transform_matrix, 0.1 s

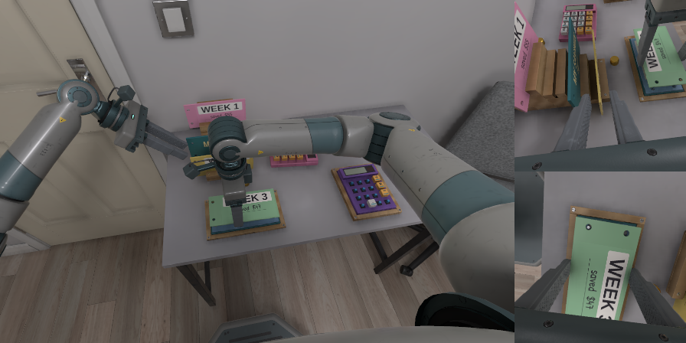R 472 -14 56, 0 0 -100, 100 0 0, 91. L 631 114 138, -2 -67 -74, -100 -1 4, 30. Base. Head -10 53. Camera 129 -12 658, 60 -11 -80, -17 -98 0
right matrix: -0.002 1.000 -0.002 0.472 1.000 0.002 0.002 -0.014 0.002 -0.002 -1.000 0.056; gripper: 0.091
left matrix: 0.033 -0.999 -0.020 0.631 -0.739 -0.011 -0.674 0.114 0.673 0.037 -0.738 0.138; gripper: 0.030
base: 0.000 0.000 0.000
head: -0.176 0.917

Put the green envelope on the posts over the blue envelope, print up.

right matrix: -0.003 1.000 -0.003 0.472 1.000 0.003 0.002 -0.014 0.002 -0.003 -1.000 0.055; gripper: 0.087
left matrix: 0.003 -1.000 0.000 0.633 -0.744 -0.002 -0.668 0.104 0.668 0.002 -0.744 0.125
